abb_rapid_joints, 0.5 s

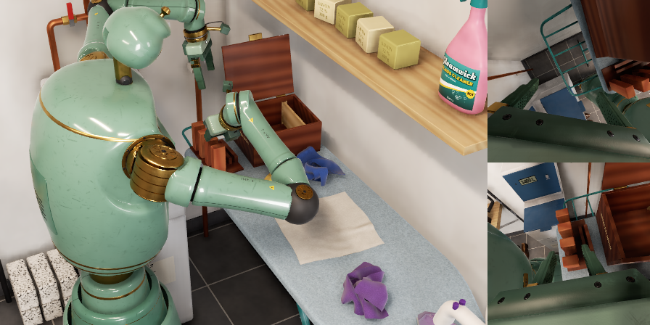R joints 81 29 -67 132 -122 82 -17, 341 40 1005, -3 67 -74, 100 4 0, 49. L joints 130 75 -104 125 136 -106 50, 418 310 1031, 14 -10 -98, -57 -82 0, 110. Torso joints 263. Base. Camera -237 -1411 2016, 33 74 -58, 91 -42 -1
T_ROB_R: MoveAbsJ [81.3,29.0,-66.7,132.3,-122.3,82.4,-17.1], vmax, fine, tool0;
T_ROB_R: g_MoveTo 49.1;
T_ROB_L: MoveAbsJ [130.3,74.6,-103.5,125.4,136.2,-106.5,49.7], vmax, fine, tool0;
T_ROB_L: g_MoveTo 110.0;
Set_torso [263.3];
Set_base [0.0,0.0,0.0];

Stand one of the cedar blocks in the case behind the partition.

T_ROB_R: MoveAbsJ [77.5,30.9,-69.4,133.2,-125.2,79.6,-18.2], vmax, fine, tool0;
Set_base [0.3,-0.1,0.0];
